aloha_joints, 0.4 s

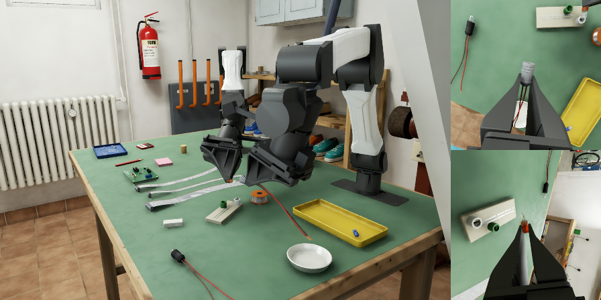R joints 53 29 99 -2 109 98, 424 156 88, 72 41 -56, 44 36 82, 9. L joints -15 30 69 80 69 86, 475 303 138, 10 -35 -93, -98 -19 -4, 15. Camera 870 774 372, -56 -78 -27, -81 59 -3
[-0.256, 0.520, 1.208, 1.401, 1.202, 1.504, 0.19, 0.920, 0.512, 1.724, -0.028, 1.897, 1.708, 0.11]

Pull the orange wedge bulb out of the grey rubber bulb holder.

[-0.261, 0.603, 1.147, 1.341, 1.201, 1.412, 0.06, 0.954, 0.514, 1.545, 0.414, 1.769, 1.780, 0.06]
